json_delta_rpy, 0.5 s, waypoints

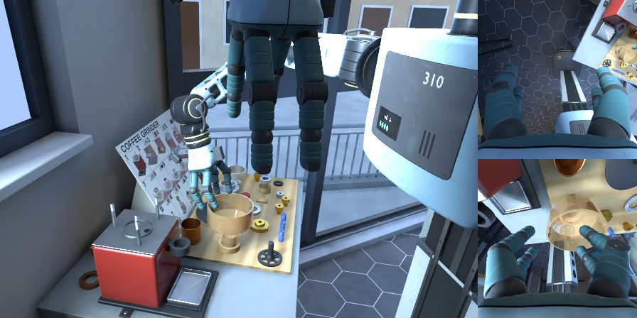R 381 -284 173, -26 20 -95, -54 -84 -3, 64, tips 19 -40 131, 19 40 131, -19 40 131, -19 -40 131. L 383 151 506, 0 0 -100, 0 -100 0, 112, tips 19 66 131, 19 -66 131, -19 -66 131, -19 66 131. Base. Camera 460 435 605, -17 -89 -42, -98 17 3

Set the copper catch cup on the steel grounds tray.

{"right": {"position": {"x": 61.9, "y": -59.5, "z": -72.6}, "rotation": {"roll": 1.4, "pitch": 5.2, "yaw": 23.6}, "thumb": {"thumb_x": 0.0, "thumb_y": -0.1, "thumb_z": 0.0}, "index": {"index_x": 0.0, "index_y": -0.7, "index_z": 0.6}, "middle": {"middle_x": 0.0, "middle_y": 0.2, "middle_z": 0.0}, "ring": {"ring_x": 0.0, "ring_y": -0.2, "ring_z": 0.0}}, "left": {"position": {"x": -0.6, "y": 0.9, "z": 0.1}, "rotation": {"roll": -0.1, "pitch": 0.0, "yaw": 0.0}}, "base": {"forward": 0.6, "left": 0.4, "turn_left": 0.0}}
